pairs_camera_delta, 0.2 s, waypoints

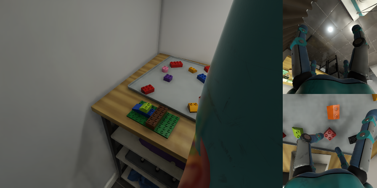R 468 5 470, -1 77 64, 93 -22 28, 46, tips 0 -30 123, 95 0 110, 0 30 123, -92 0 112. L -295 473 -271, 0 77 64, 53 -54 65, 126, tips 0 73 123, 73 0 123, 0 -73 123, -73 0 123. Base. Head -58 40. Camera 374, 0 -77 -64

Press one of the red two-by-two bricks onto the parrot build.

R: position x=-1 y=+8 z=+8 rotation rx=+0.0 ry=-0.4 rz=-0.3 thumb thumb_x=+0 thumb_y=+0 thumb_z=+0 index index_x=+2 index_y=+0 index_z=-2 middle middle_x=+0 middle_y=-1 middle_z=+0 ring ring_x=-2 ring_y=+0 ring_z=-2 | L: position x=+0 y=+0 z=+0 | base forward=+0 left=+0 turn_left=+0.0
